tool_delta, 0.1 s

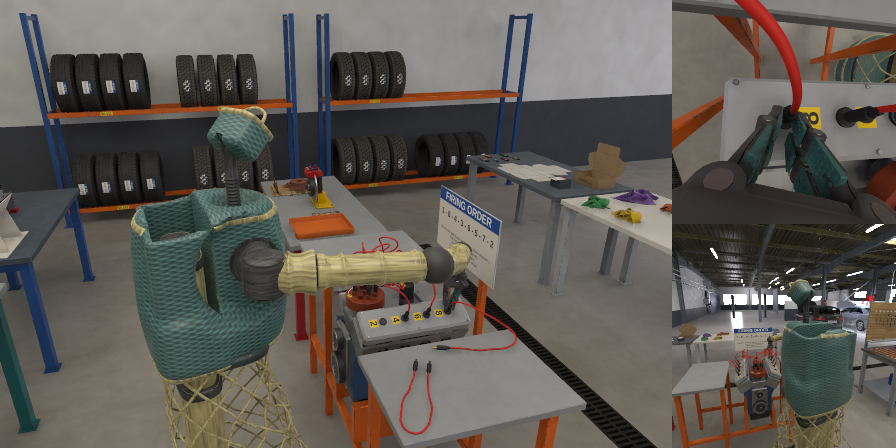R 461 1055 1770, -13 99 -1, -99 -13 -1, 15. Base. Camera 1128, 0 37 93, 100 1 0

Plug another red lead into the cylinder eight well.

R492494514490496518485 B500500500
